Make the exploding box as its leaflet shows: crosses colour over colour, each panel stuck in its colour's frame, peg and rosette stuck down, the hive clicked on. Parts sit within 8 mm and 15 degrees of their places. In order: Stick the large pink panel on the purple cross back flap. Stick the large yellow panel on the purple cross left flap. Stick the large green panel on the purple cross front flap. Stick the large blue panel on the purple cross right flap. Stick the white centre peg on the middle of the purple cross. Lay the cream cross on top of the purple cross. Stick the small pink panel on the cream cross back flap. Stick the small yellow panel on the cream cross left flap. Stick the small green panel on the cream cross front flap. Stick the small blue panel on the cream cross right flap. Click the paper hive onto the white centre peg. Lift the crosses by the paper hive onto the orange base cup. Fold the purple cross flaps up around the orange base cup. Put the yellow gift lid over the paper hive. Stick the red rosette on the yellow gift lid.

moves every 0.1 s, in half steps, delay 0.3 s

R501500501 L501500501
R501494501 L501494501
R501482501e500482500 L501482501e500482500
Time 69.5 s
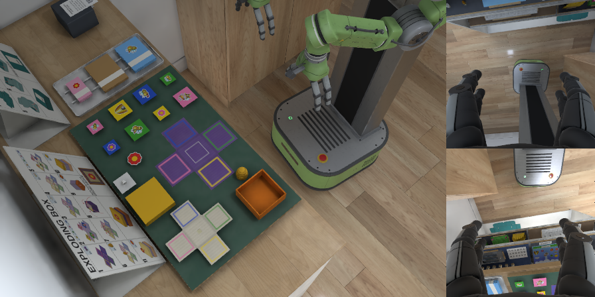C563 R520776510500600500551500414126t518426647i518574647m482574647r482426647e578740552 L557776441500600500449500586126t518574647i518426647m482426647r482574647e625740465

R501466501e500466500 L501466501e500466500
R503452500e499458499 L500450500e499458499
R503448500e497458497 L503448500e496458499
R500454500e499458499 L503454500e500458500
R500456500e499456499 L501456501e500456500
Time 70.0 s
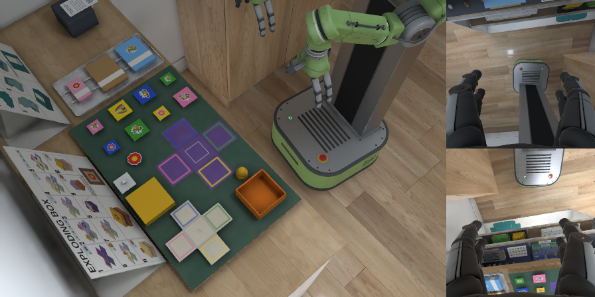C563 R520769510500600500551500414126t518426647i518574647m482574647r482426647e578733552 L557769441500600500449500586126t518574647i518426647m482426647r482574647e625734465

R501456501e500456500 L500456500e500456500
R501456501e500456500 L500456500e500456500
R501462501e501456501 L501462501e501456501
R503472500e501466501 L501472501e503468500
Le501484501
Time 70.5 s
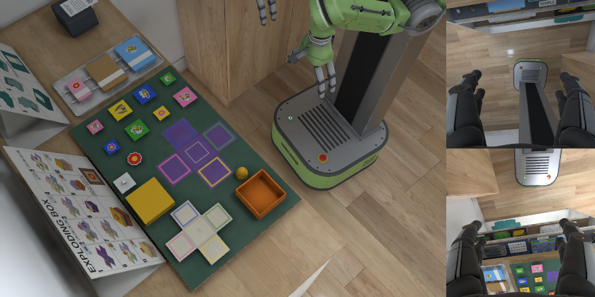C563 R520757510500600500551500414126t518426647i518574647m482574647r482426647e578722552 L557757441500600500449500586126t518574647i518426647m482426647r482574647e624722464

hold
hold
hold
hold
B503501501
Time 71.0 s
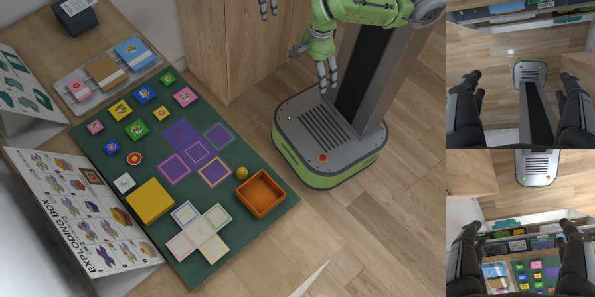C563 R520754510500600500551500414126t518426647i518574647m482574647r482426647e578718552 L557754441500600500449500586126t518574647i518426647m482426647r482574647e625718465

B510502503
B520503505
B529505507
B537507510
B545508512
B551509513
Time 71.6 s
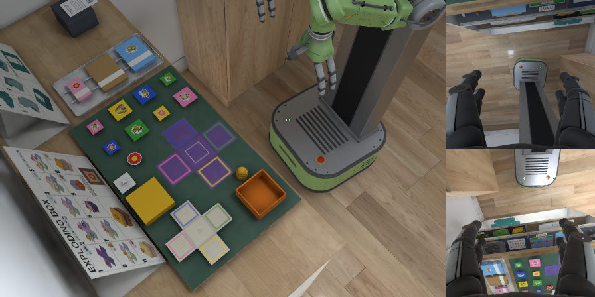C563 R516753505500600500552500415126t518426647i518574647m482574647r482426647e572718547 L553753437500600500448500585126t518574647i518426647m482426647r482574647e620718460

B555510514
B557511516
B559511516
B559511516
B558510515
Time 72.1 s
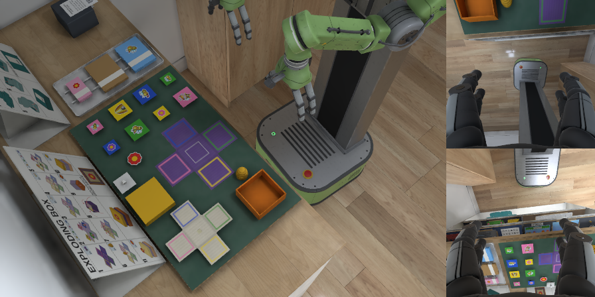C563 R495754481500600500557500418126t518426647i518574647m482574647r482426647e551718527 L536754414500600500443500582126t518574647i518426647m482426647r482574647e602718442

R500500500 B554510514
B549509513
B544508512
B537506510
B528505508
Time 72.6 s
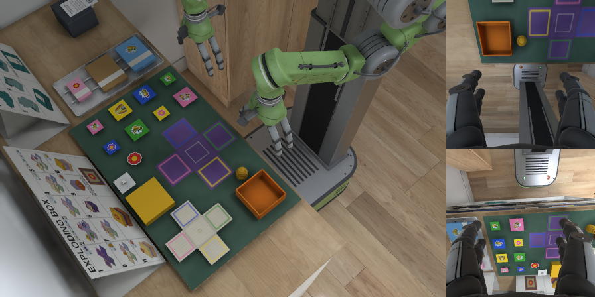C563 R474754453500600500561500421126t518426647i518574647m482574647r482426647e528718503 L519754389501600500439500579126t518574647i518426647m482426647r482574647e584718421

B519503505
B510502503
hold
hold
hold
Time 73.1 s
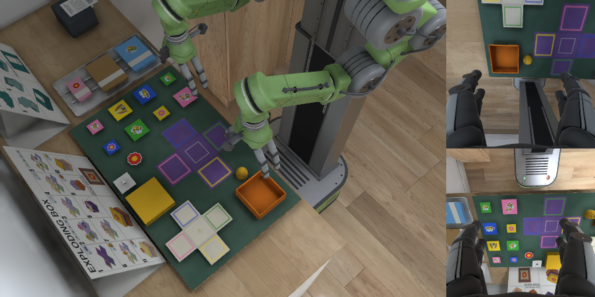C563 R466754441500600500563500422126t518426647i518574647m482574647r482426647e518718492 L512754378500600500437500578126t518574647i518426647m482426647r482574647e577718412

hold
hold
hold
hold
hold
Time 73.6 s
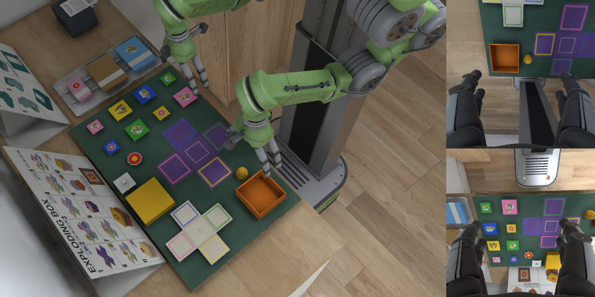C563 R467754442500600500563500422126t518426647i518574647m482574647r482426647e518718492 L513754379500600500437500578126t518574647i518426647m482426647r482574647e576718411

hold
hold
E492510
E474532
E456555
